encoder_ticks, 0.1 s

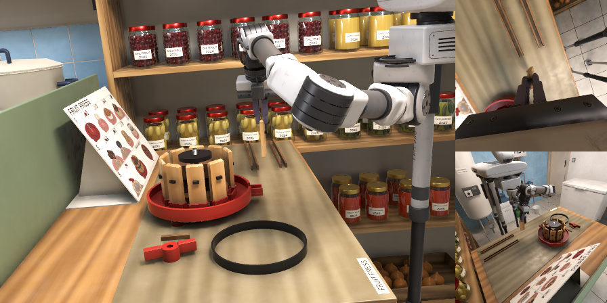R joints -51 97 64 126 63 92 19, 567 -136 179, -5 -26 -96, -98 18 0, 9. Torso joints 620. Base. Camera 669 1052 432, 0 -96 -27, -100 2 -8
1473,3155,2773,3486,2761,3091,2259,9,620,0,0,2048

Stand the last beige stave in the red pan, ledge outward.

1401,3125,2757,3468,2756,3147,2364,0,620,0,0,2048
